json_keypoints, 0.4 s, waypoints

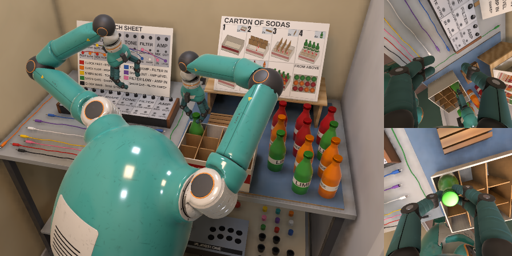R 388 113 169, 9 -2 -100, 26 -96 4, 12, tips 0 -14 144, 12 15 146, -12 15 146. L 292 352 279, 28 -2 -96, 96 -4 28, 49, tips 0 34 145, 12 -32 147, -12 -33 146. Base. Camera -357 -602 955, 55 54 -63, 69 -72 -2
{"right": {"points": [377.2, 114.9, 288.9, 383.6, 128.7, 168.8, 392.1, 97.4, 170.0], "thumb": [0.0, -14.4, 143.9], "index": [11.5, 14.9, 145.6], "middle": [-11.5, 15.3, 145.9]}, "left": {"points": [258.2, 354.9, 393.6, 325.3, 351.1, 288.3, 258.8, 353.9, 268.7], "thumb": [0.0, 33.8, 145.4], "index": [11.5, -32.4, 146.6], "middle": [-11.5, -32.9, 146.4]}, "base": [0.0, 0.0, 0.000]}

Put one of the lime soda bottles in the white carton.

{"right": {"points": [377.3, 114.9, 289.1, 382.4, 132.6, 168.8, 393.1, 93.2, 170.4], "thumb": [0.0, -19.3, 144.8], "index": [11.5, 18.6, 145.9], "middle": [-11.5, 18.9, 146.1]}, "left": {"points": [258.4, 354.9, 393.4, 325.6, 351.1, 288.1, 258.8, 353.9, 268.5], "thumb": [0.0, 33.9, 145.4], "index": [11.5, -32.5, 146.3], "middle": [-11.5, -33.0, 146.3]}}
